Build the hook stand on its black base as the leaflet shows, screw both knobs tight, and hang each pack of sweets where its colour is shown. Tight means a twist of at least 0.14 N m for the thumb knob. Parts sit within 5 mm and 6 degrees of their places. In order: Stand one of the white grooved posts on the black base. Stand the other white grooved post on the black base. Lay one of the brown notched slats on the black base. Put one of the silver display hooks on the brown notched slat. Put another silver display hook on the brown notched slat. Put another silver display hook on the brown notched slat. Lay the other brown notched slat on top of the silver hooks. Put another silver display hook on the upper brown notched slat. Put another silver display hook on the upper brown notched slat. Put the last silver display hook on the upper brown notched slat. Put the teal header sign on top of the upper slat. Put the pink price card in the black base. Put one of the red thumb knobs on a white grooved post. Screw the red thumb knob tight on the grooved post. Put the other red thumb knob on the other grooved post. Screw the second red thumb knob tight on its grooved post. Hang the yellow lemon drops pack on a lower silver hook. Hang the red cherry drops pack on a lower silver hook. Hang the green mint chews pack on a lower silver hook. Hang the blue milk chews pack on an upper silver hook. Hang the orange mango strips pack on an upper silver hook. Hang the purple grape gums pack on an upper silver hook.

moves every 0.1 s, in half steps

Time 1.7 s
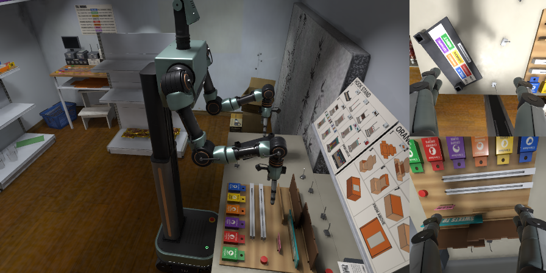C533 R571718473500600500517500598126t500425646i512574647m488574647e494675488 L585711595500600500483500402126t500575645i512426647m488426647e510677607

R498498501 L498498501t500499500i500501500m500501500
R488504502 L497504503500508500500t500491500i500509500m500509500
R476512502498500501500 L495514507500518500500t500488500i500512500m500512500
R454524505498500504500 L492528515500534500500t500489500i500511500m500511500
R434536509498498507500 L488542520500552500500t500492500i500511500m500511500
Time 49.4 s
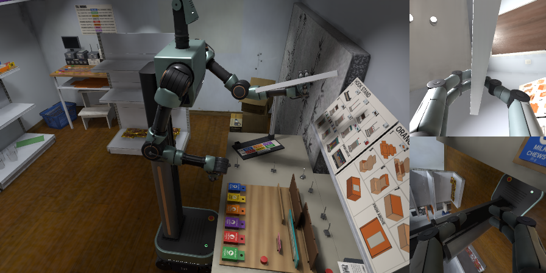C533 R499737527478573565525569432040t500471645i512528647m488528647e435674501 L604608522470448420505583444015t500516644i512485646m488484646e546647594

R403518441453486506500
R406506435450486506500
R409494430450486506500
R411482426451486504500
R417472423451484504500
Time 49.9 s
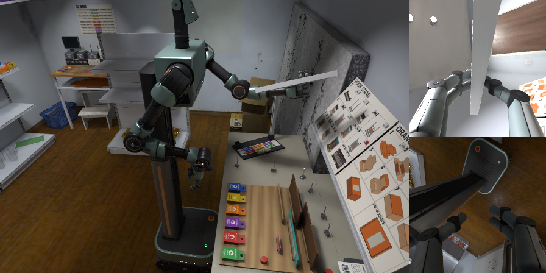C533 R474739509468591525532535412040t500471645i512528647m488528647e416662502 L604608522470448420505583444015t500516644i512485646m488484646e546647594

R431464430454484505500
R444462440461488504500
R461468457473490502500
R477476472483494501500
R488486486490496501500
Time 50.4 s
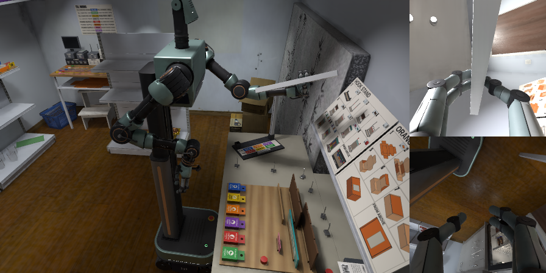C533 R461730494465593494541509409040t500471645i512528647m488528647e406652502 L604608522470448420505583444015t500516644i512485646m488484646e546647594

R495496497496498501500
hold
hold
hold
hold
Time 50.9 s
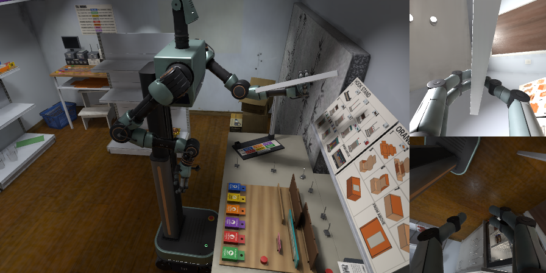C533 R461730493465593491541507409040t500471645i512528647m488528647e405652504 L604608522470448420505583444015t500516644i512485646m488484646e546647594

hold
R498500501
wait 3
B500498500
B500490500
B501478501
B502466501
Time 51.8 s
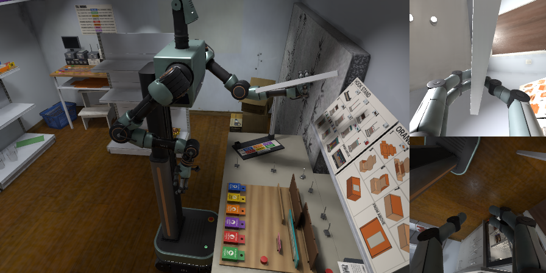C533 R460730490465593491542507409040t500471645i512528647m488528647e405652500 L604608520471448420505583444015t500516644i512485646m488484646e546647590

B502456501
B502447501
B503441501
B503436501
B503433501
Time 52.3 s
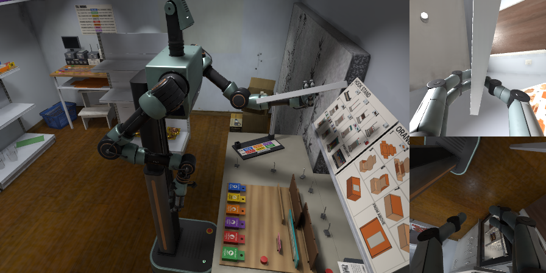C533 R457730461465593491542507410040t500471645i512528647m488528647e402652471 L600608490471448420506583444015t500516644i512485646m488484646e542647562

R498498501 B503432501
B503433501
B503439502
B502442502
B502450501
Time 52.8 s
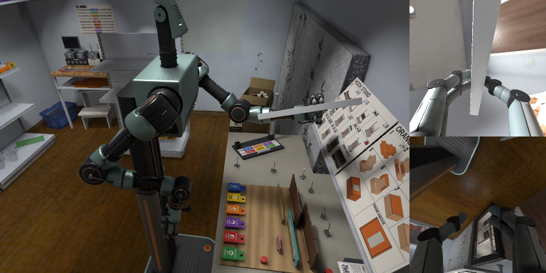C533 R453730426465593491542508410040t500471645i512528647m488528647e398652436 L596608456471448419506583445015t500516644i512485646m488484646e538647529

B502460500
B502470500
B501480501
hold
hold
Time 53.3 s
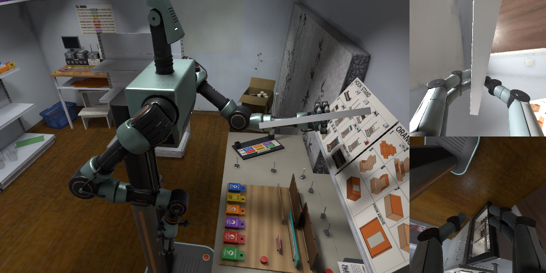C533 R452730412465593491543508410040t500471645i512528647m488528647e396652423 L595608442471448419506583445015t500516644i512485646m488484646e536647515

hold
hold
hold
hold
hold
